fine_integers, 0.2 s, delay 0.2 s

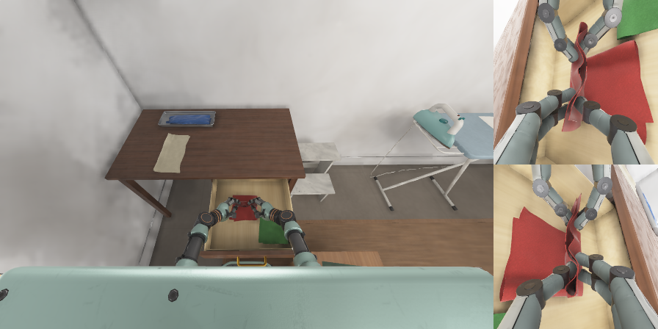R 454 -30 757, 54 64 -55, 72 0 70, 0, tips 0 -4 146, 12 7 148, -12 8 146. L 453 52 758, 59 -53 -61, -72 0 -69, 0, tips 0 6 146, 12 -8 148, -12 -12 147. Base. Head 0 55. Camera 123 -6 1601, 57 0 -82, 0 -100 0
45392,-2991,75656,16226,21809,14631,0,0,-428,14569,1152,699,14789,-1152,835,14617,45296,5226,75762,-16823,21098,-13012,0,0,642,14622,1151,-779,14785,-1151,-1157,14695,0,0,0,10,9590

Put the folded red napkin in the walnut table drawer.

44068,-3049,74289,16406,21938,14439,0,0,1360,13589,1151,-875,14051,-1152,-361,14091,43972,5205,74368,-17051,21086,-12868,0,0,-1201,13638,1151,840,14065,-1152,295,14079,-13,-3,0,21,9588
